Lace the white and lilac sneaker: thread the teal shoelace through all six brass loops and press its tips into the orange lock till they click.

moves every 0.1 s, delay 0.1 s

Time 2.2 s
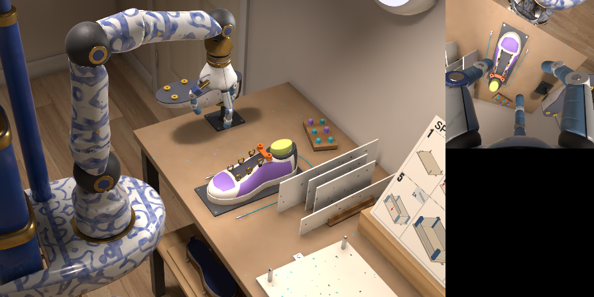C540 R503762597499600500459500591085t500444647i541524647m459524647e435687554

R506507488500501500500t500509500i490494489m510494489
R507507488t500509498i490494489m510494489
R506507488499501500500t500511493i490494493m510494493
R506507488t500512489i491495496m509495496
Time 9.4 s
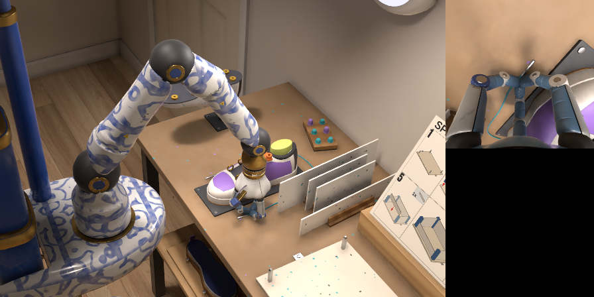C540 R525828572499600500453500588000t500492633i507504633m493504633e477701561

hold
hold
hold
hold
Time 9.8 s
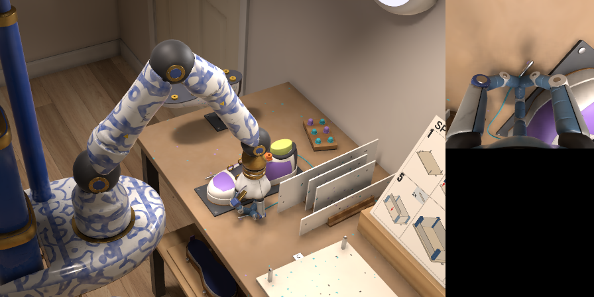C540 R525828571500600500453500588000t500493633i506504633m494504633e477701561

hold
R500492500
R500479499
R500464498m513492489
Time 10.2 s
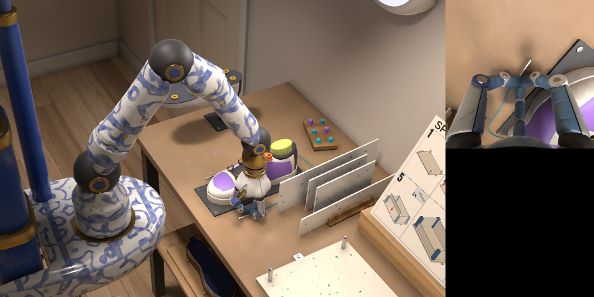C540 R525826572499600500453500588000t500493633i506504633m494504634e476700560

R500457498
R501453499500500500500
R503450500500501499500
R509450502501502498500
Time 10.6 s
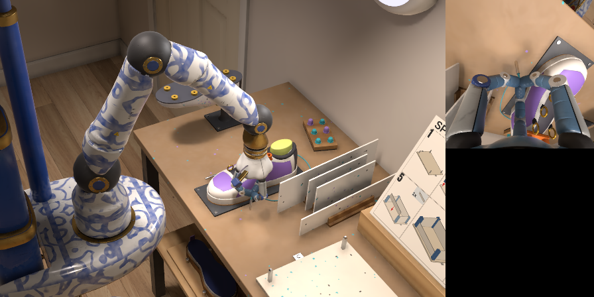C540 R526808571500600500453500588000t500493633i506504633m494504634e466694558

R515451506502503497500
R523452512504504495500
R529452516505506493500
R534452519505507491500
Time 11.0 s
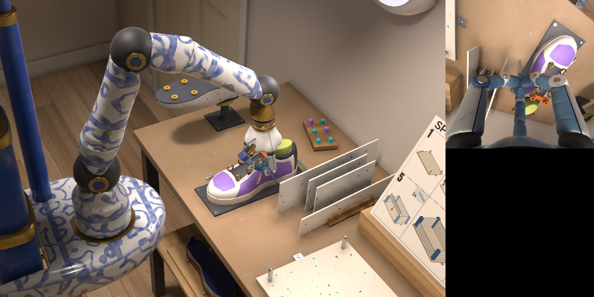C540 R533788574506600504458499591000t500493633i506504633m494504634e457691556

R537454521506507491500
R539459523506507491500
R540464525506506491500
R542471528506505492500
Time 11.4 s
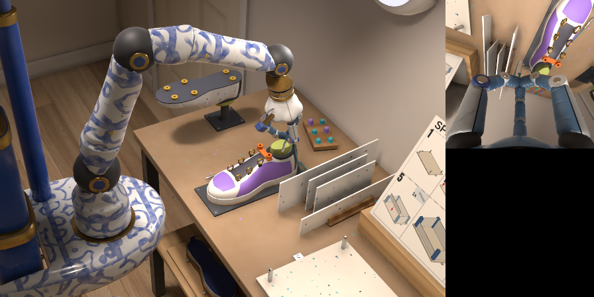C540 R549770584519598510467497594000t500493633i506504633m494504634e458691557

R544478529505504493500
R545484531505504493500
R546486532505503493500
R544487531504503494500
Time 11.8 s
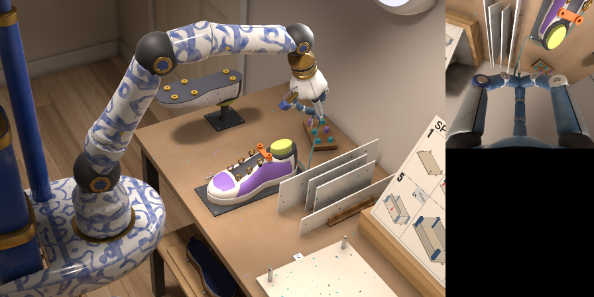C540 R567761597528595516472493596000t500493633i506504633m494504634e469696561

R542489529504503494500
R536491525504503494500
R529493520503502495500
R517496512502501497500
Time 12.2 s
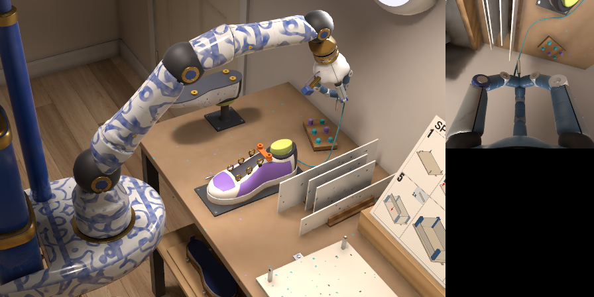C540 R582756608535592519475490596000t500493633i506504633m494504634e483707568

hold
hold
hold
hold
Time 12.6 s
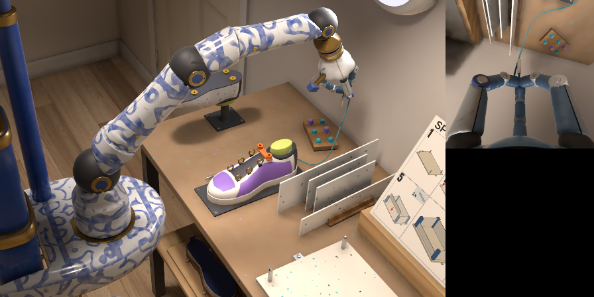C540 R585755611537591520475489596000t500493633i506504633m494504634e487711570

hold
hold
B500501500
B499505500
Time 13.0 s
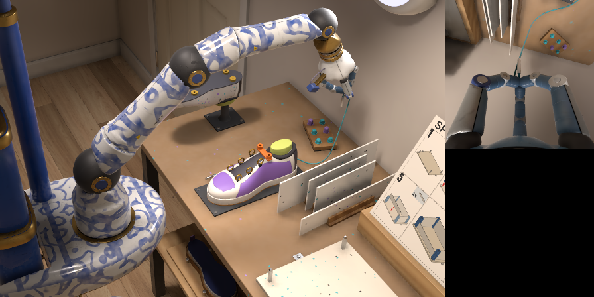C540 R585755611537591520475489596000t500493633i506504633m494504634e486710570

B497511500
B494518500
B492526500
B491532500
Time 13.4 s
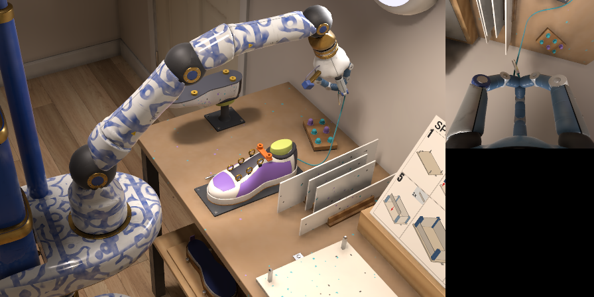C540 R582756615537591520475489596000t500493633i506504633m494504634e484710573

B490537500
B489541500
R500499500 B487545499
B487548500
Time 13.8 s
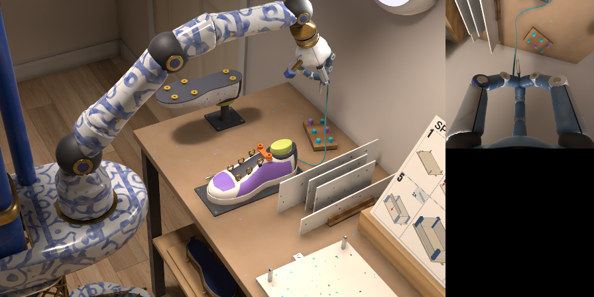C540 R571755627537591520475489596000t500493633i506504633m494504634e473710585

B486549500
B486549500
B487547500
B488544500
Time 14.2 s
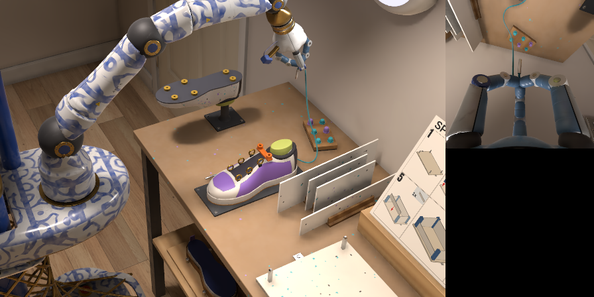C540 R557755643537591520475489596000t500493633i506504633m494504634e460711601

B489540500
B490536499
B491531499
B493525500
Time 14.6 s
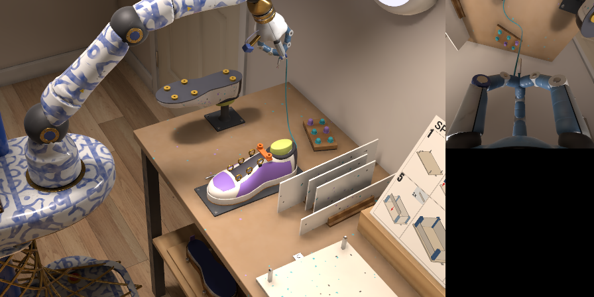C540 R546755656537591520476489596000t500493633i506504633m494504634e448711614

B495518500
B497510500
hold
hold
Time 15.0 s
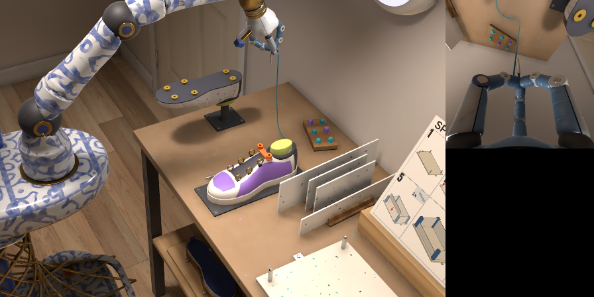C540 R542755661537591520476489596000t500493633i506504633m494504634e443711621

hold
hold
hold
hold
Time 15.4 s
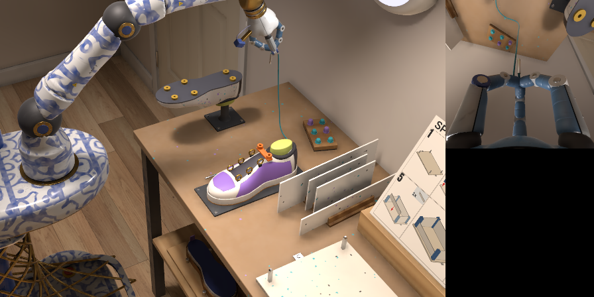C540 R542755661537591520476489596000t500493633i506504633m494504634e443711621

hold
hold
hold
R499513496499501502500
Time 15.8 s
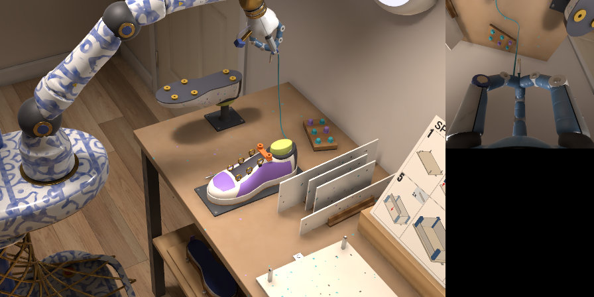C540 R542755661537591520476489596000t500493633i506504633m494504634e443711621

R497527492498501504500
R496540489498501506500
R494547487498502508500
R491551484497503509500
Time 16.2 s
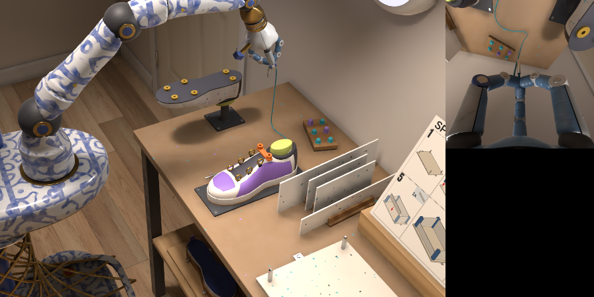C540 R540768657531593517478490597000t500493633i506504633m494504634e443711620

R486551482496502509500
R479547480495502509500
R472545477495502510500
R465543475495502511500
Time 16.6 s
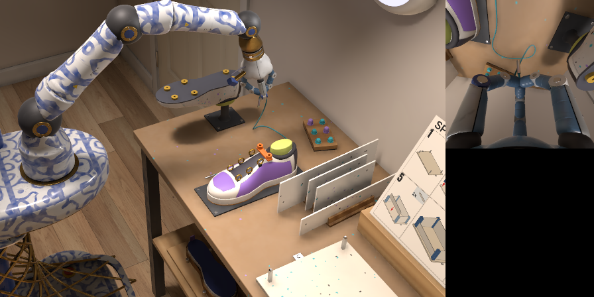C540 R533789649519598510482493598000t500493633i506504633m494504634e445712619

R460541473495502512500
R458536474495501511500
R457532474495501509500
R457526475496501506500
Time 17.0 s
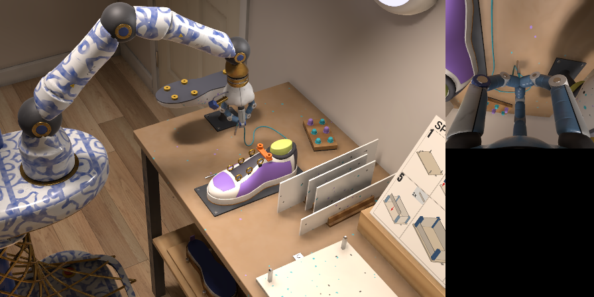C540 R516806638505600503485498599000t500493633i506504633m494504634e442709616

R457520475498501504500
R457515476
R460513478
R470514483
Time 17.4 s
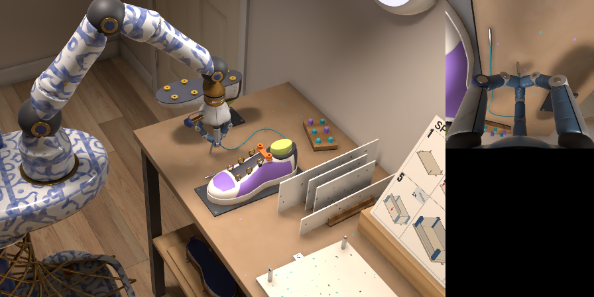C540 R499814627501600501486500599000t500493633i506504633m494504634e436703612

R481516489
R495518496
R506518500
R512517503
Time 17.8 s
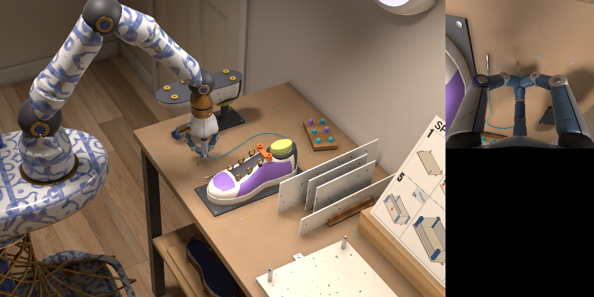C540 R492821623501600500486500599000t500493633i506504633m494504634e434701611

R513513504
R508507503t500505495i492495493m508495492
Rt500496498i502501497m498500497
R500499501500500500500t500490499i509504499m492504499
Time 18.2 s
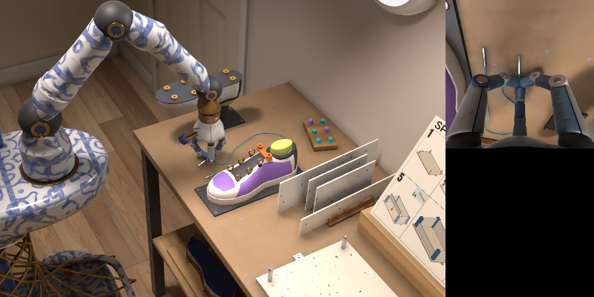C540 R497826624500600500486500599000t500493633i506504633m494504634e439705612

Rt500489500i510505500m490505500
R501500500
Rt500497500i504502501m496503500
Rm499501500
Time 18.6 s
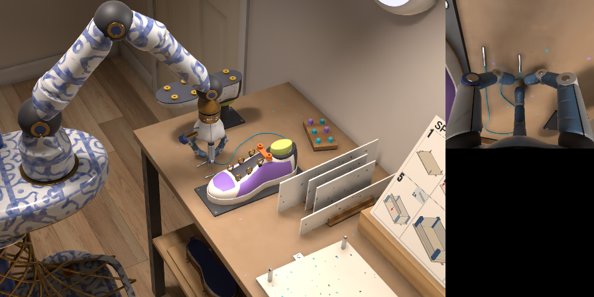C540 R497825624500600500486500599020t500482633i515509632m485509633e439705612

hold
hold
hold
hold
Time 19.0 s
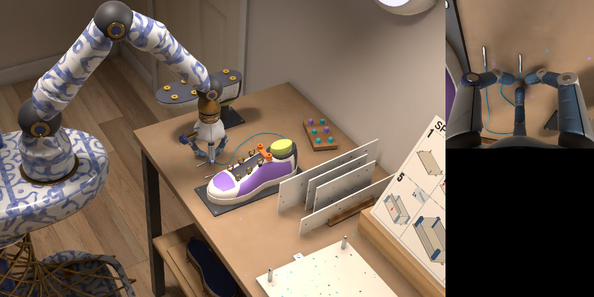C540 R497825624500600500486500599020t500482632i516509633m484509633e440706612

hold
hold
hold
hold
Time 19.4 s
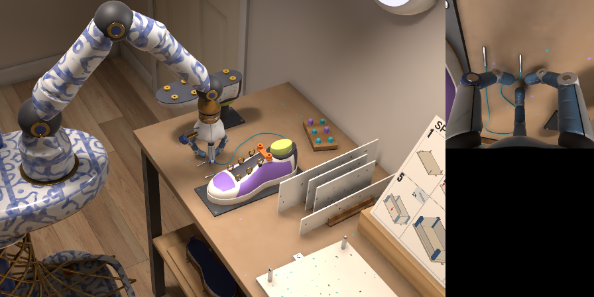C540 R497825624500600500486500599020t500482632i516509633m484509633e440706612

hold
hold
hold
hold
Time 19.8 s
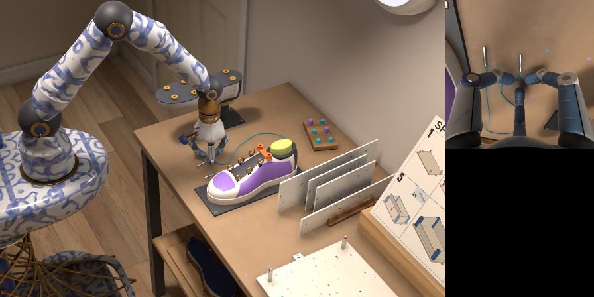C540 R497825624500600500486500599020t500482632i516509633m484509633e440706612

hold
hold
hold
hold
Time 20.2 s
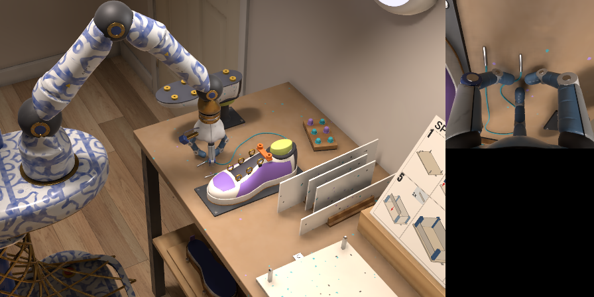C540 R497825624500600500486500599020t500482632i516509633m484509633e440706612

hold
hold
hold
hold
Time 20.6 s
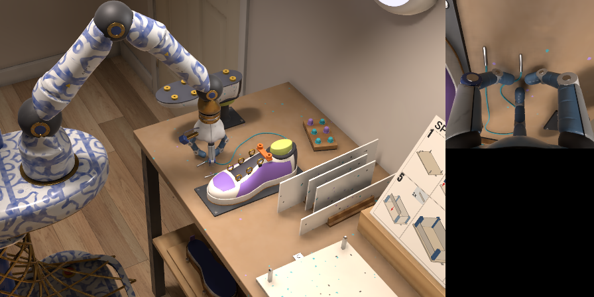C540 R497825624500600500486500599020t500482632i516509633m484509633e440706612

hold
hold
hold
hold
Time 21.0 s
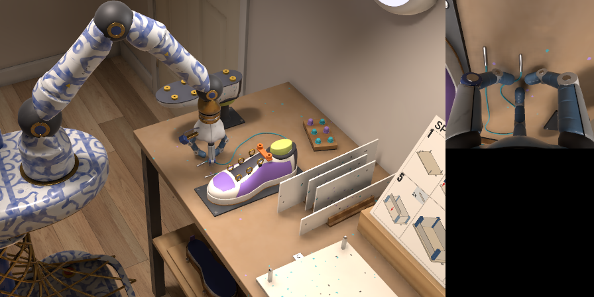C540 R497825624500600500486500599020t500482632i516509633m484509633e440706612

hold
hold
hold
hold
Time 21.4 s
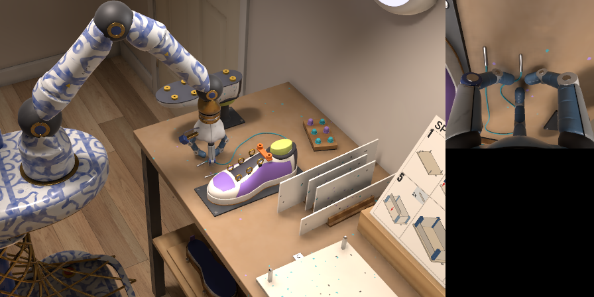C540 R497825624500600500486500599020t500482632i516509633m484509633e440706612

hold
hold
hold
hold
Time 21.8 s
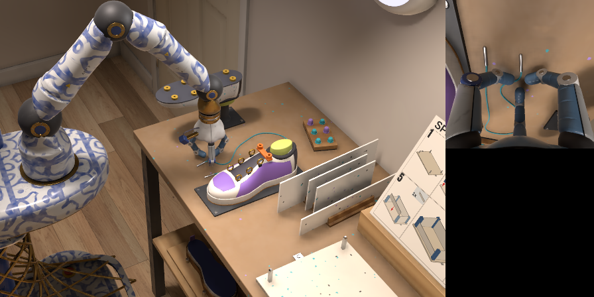C540 R497825624500600500486500599020t500482632i516509633m484509633e440706612

hold
hold
hold
hold
